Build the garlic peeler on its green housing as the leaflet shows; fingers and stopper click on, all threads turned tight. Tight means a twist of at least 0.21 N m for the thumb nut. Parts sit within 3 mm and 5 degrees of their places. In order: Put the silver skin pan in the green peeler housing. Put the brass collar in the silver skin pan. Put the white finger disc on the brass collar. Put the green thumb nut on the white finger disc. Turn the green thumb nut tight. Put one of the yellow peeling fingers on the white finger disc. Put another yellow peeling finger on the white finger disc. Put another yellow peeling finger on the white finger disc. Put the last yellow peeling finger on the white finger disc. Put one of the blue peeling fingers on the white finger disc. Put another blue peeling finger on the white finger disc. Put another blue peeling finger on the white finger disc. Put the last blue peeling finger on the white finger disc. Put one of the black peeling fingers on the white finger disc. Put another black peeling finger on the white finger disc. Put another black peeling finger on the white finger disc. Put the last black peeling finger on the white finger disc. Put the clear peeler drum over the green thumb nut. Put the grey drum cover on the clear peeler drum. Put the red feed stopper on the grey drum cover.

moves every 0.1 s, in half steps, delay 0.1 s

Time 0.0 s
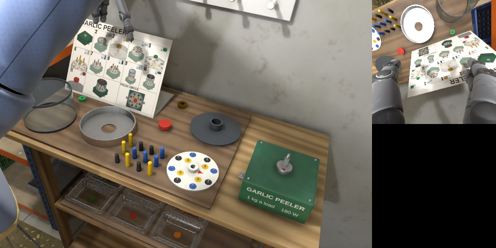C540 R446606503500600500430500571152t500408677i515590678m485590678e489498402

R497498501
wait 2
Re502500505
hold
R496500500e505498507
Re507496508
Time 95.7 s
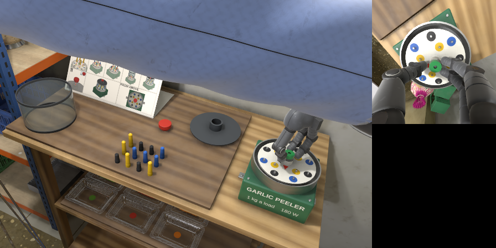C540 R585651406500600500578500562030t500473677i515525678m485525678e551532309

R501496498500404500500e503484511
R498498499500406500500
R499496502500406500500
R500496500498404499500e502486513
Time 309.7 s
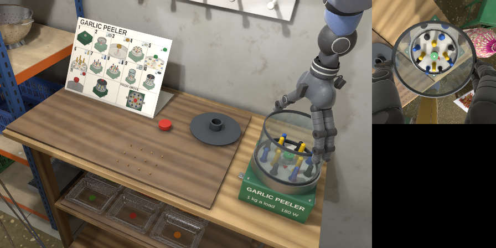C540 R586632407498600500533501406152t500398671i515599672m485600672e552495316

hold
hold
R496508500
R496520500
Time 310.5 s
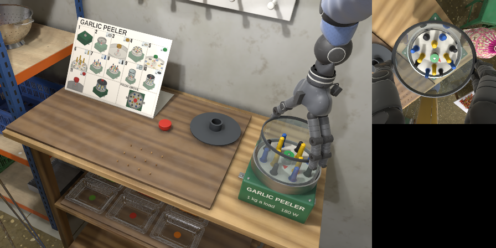C540 R585637407498600500533501406152t500398671i515599672m485600672e553498317

Rt500506503i500495503m500494503
Rt500499500i500501500m500501500
R497496501t500498498i500502498m500502498
Rt500498498i500503497m500503497
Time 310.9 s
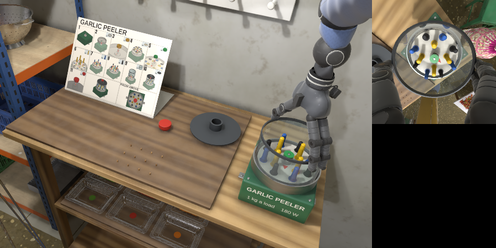C540 R585638407498600500533501406152t500396670i515600672m485601672e553499317

Rt500497497i500504496m500504496
Rt500491493i500510493m500510493
Rt500492494i500508494m500508494
Rt500495496i500506496m500506496
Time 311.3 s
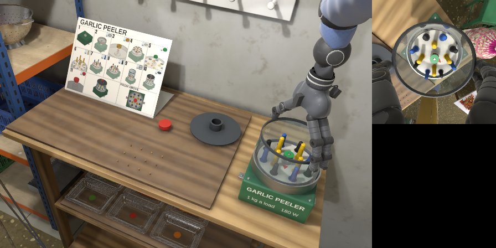C540 R585638407498600500533501406152t500392666i515605668m485605668e553499317

hold
hold
hold
R496478500
R496456500t500504503i500497503m500496503
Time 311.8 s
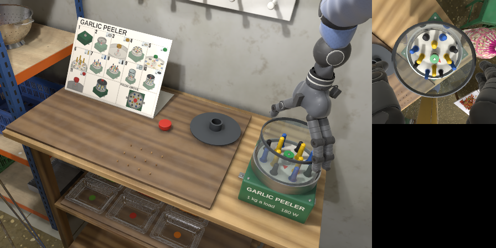C540 R585638407498600500533501406152t500387662i515611664m485611664e553499317

R495430502t500512509i500489509m500488509e497468494
R491414509i500488509e496458500
R482418522498500499500t500511508i500487509m500489508
R475438534t500511507i500486508m500488508
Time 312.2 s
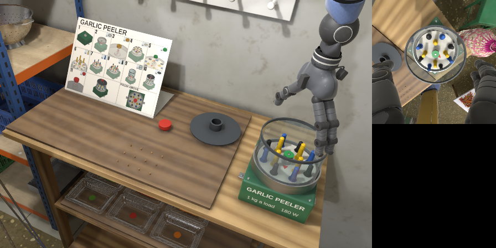C540 R584623408498600500533501406152t500398670i515601672m485601671e552492315

R469464540t500510506i500487506m500488506
R468480544t500510504i500487503m500487504
R468494544500500500500t500509502i500489501m500487502
R466500543t500506500i500489500m500488500
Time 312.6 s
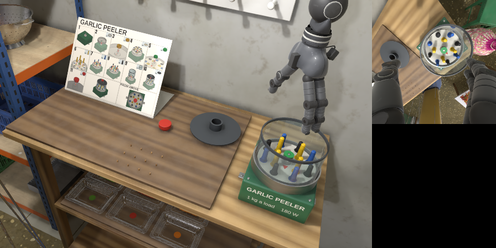C540 R578617417499600500533500406152t500410677i515585679m485587678e552487320

R466504543t500504500i500489500m500489500
R466508543t500507499i500489499m500490499
R466512543t500510500i500489500m500489500
R467514541t500510500i500489500m500489500
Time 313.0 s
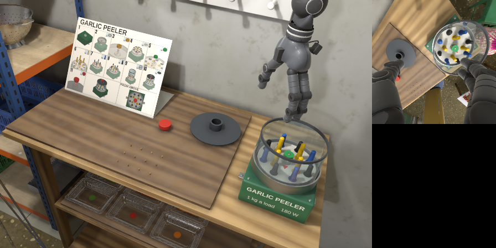C540 R572619426499600500533500406131t500418677i515571678m485572678e552489328

R469514542t500509500i500488500m500488500e498510546
R469516540t500508500i500489500m500489500
R467518541t500509500i500489500m500489500
R468520539t500509500i500488500m500488500
